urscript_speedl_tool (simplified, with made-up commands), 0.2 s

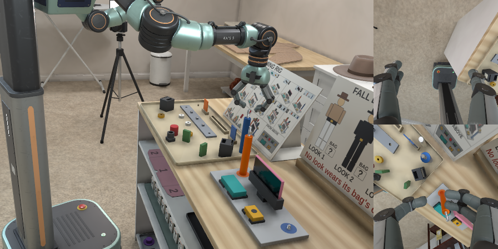R 239 442 1136, 0 100 0, 91 0 -41, 30, tips 0 -24 129, 12 23 131, -12 23 131. L -131 426 1865, 0 100 0, 60 0 -80, 126, tips 0 75 145, 12 -74 147, -12 -74 147. Base. Camera 643, 3 41 91, 100 -8 0

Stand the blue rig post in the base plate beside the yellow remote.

right: speedl(in_tool([0.121, -0.029, 0.013, 0.01, 0.00, -1.51]), a=5)
right: rq_move(191)
right: set_thumb([0.000, 0.000, 0.000])
right: set_index([0.000, 0.000, 0.000])
right: set_middle([0.000, 0.000, 0.000])
left: speedl(in_tool([0.000, 0.000, 0.000, 0.00, 0.00, 0.00]), a=5)
left: rq_move(0)
left: set_thumb([0.000, 0.000, 0.000])
left: set_index([0.000, 0.000, 0.000])
left: set_middle([0.000, 0.000, 0.000])
set_base([0.000, 0.000, 0.00])
